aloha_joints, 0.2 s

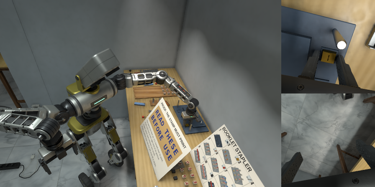R joints 3 123 20 112 129 -96 29, 317 -341 324, 0 0 -100, 0 100 0, 110. L joints 95 58 -118 63 104 -70 144, 498 478 30, 1 0 -100, -60 -80 0, 35. Torso joints 368. Base. Camera 802 -419 1009, -51 59 -63, 73 68 4
[1.662, 1.016, -2.051, 1.092, 1.811, -1.230, 2.517, 0.32, 0.045, 2.151, 0.351, 1.956, 2.259, -1.670, 0.513, 1.00, 0.368, 0.000, 0.000, 0.000]

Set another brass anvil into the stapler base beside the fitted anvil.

[1.673, 1.021, -2.049, 1.099, 1.807, -1.242, 2.520, 0.32, 0.046, 2.151, 0.350, 1.956, 2.259, -1.670, 0.513, 1.00, 0.368, 0.000, 0.000, 0.000]
